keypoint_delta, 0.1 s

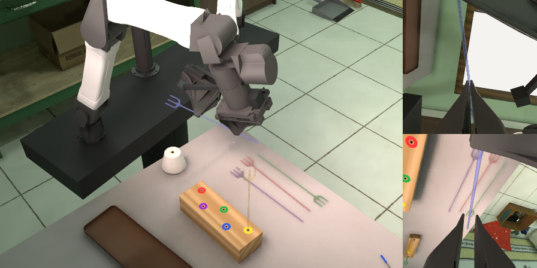R 55 676 770, 35 94 3, 46 -20 86, 15. L -27 667 816, -56 3 -83, 19 -97 -17, 2. Camera 874, -2 67 74, 100 3 0

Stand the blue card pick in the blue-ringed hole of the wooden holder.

R499497500501500501500500501 L500501500499505500501496499
